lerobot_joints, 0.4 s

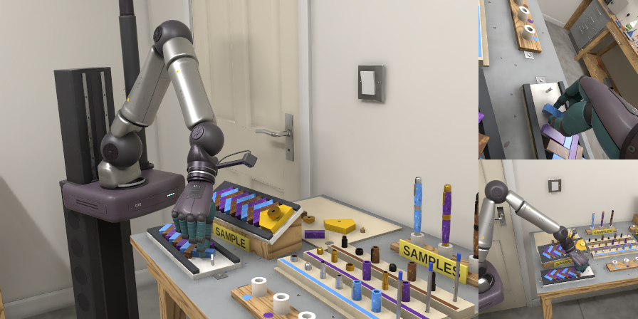R joints -19 33 -37 104 -22 27 71, 542 -169 890, 0 0 -100, 45 -90 0, 7, tips 15 30 124, 16 59 126, 7 45 63, -11 43 56, -22 41 51. Torso joints 610. Base. Camera 1246 -856 1295, -64 74 -22, 76 65 -4
{"j1.pos": -18.6, "j2.pos": 33.1, "j3.pos": -37.2, "j4.pos": 104.3, "j5.pos": -21.7, "j6.pos": 26.7, "j7.pos": 71.5, "grip.pos": 7, "thumb_x.pos": 15.3, "thumb_y.pos": 30.4, "thumb_z.pos": 124.1, "index_x.pos": 15.5, "index_y.pos": 59.3, "index_z.pos": 126.0, "middle_x.pos": 6.5, "middle_y.pos": 44.7, "middle_z.pos": 62.9, "ring_x.pos": -10.5, "ring_y.pos": 42.6, "ring_z.pos": 56.0, "little_x.pos": -22.0, "little_y.pos": 41.4, "little_z.pos": 50.8, "t1.pos": 609.8, "forward.pos": 0.0, "left.pos": 0.0, "turn_left.pos": 0.0}

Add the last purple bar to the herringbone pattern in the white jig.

{"j1.pos": -18.6, "j2.pos": 33.2, "j3.pos": -37.1, "j4.pos": 104.3, "j5.pos": -21.6, "j6.pos": 26.7, "j7.pos": 71.5, "grip.pos": 10, "thumb_x.pos": 15.3, "thumb_y.pos": 28.2, "thumb_z.pos": 124.1, "index_x.pos": 15.2, "index_y.pos": 64.6, "index_z.pos": 125.1, "middle_x.pos": 6.5, "middle_y.pos": 41.7, "middle_z.pos": 66.9, "ring_x.pos": -9.5, "ring_y.pos": 39.6, "ring_z.pos": 60.0, "little_x.pos": -21.0, "little_y.pos": 39.4, "little_z.pos": 55.8, "t1.pos": 609.8, "forward.pos": -0.1, "left.pos": -0.2, "turn_left.pos": 0.0}
